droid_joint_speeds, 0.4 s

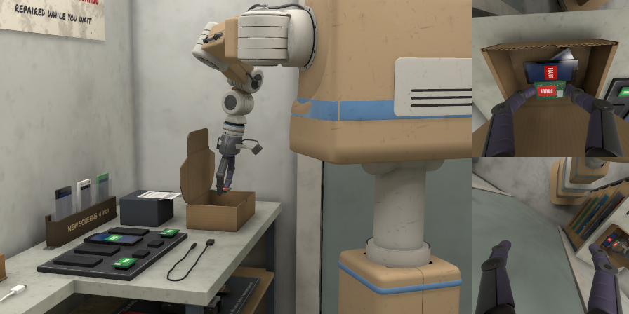R joints 160 17 -129 92 -83 64 55, 334 -238 475, 0 0 -100, 0 100 0, 126, tips 0 -74 146, 0 74 147. L joints 93 8 -120 58 -69 8 111, 503 232 94, 9 15 -98, -85 52 0, 45, tips 0 31 146, 0 -30 146. Torso joints 612. Base. Camera -994 628 398, 95 -27 -14, -28 -96 0

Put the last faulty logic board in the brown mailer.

[0.00, 0.00, 0.00, 0.00, 0.00, 0.00, 0.00, 0.00, 0.000, 0.000, 0.000, 0.000, 0.000, 0.000, 0.00, 0.03, 0.01, 0.04, 0.00, -0.02, 0.01, 0.76, 0.000, 0.000, 0.000, 0.000, 0.000, 0.000, 0.000, 0.000, 0.000, 0.000]
